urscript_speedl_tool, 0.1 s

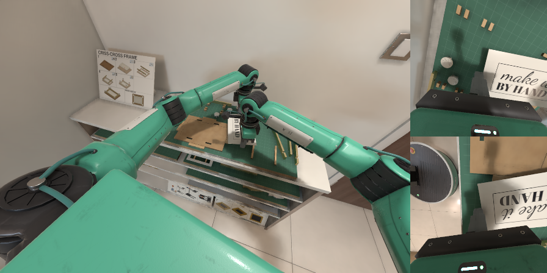R 165 503 408, 0 100 -4, 9 4 100, 0. L 186 502 634, 1 100 3, -9 3 -100, 0. Base. Camera 1377, 0 74 67, 100 0 0

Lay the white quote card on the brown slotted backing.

speedl(in_tool([0.018, 0.013, -0.006, -0.01, -0.03, -0.63]), a=5) # right
rq_move(255) # right
speedl(in_tool([-0.155, -0.004, -0.002, -0.01, -0.05, -0.68]), a=5) # left
rq_move(254) # left
set_base([0.000, 0.000, 0.00])
